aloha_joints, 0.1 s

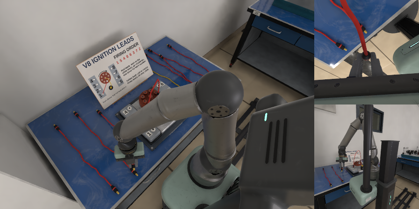R joints -38 8 -2 135 17 43 60, 269 222 965, -18 11 -98, -60 -80 2, 15. Torso joints 526. Base. Camera 25 321 1768, 40 -40 -82, -70 -71 0
[-0.662, 0.132, -0.035, 2.363, 0.303, 0.755, 1.043, 0.14, 0.526, 0.000, 0.000, 0.000]

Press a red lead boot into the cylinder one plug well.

[-0.680, 0.058, -0.075, 2.415, 0.127, 0.713, 1.262, 0.00, 0.526, 0.000, 0.000, 0.000]
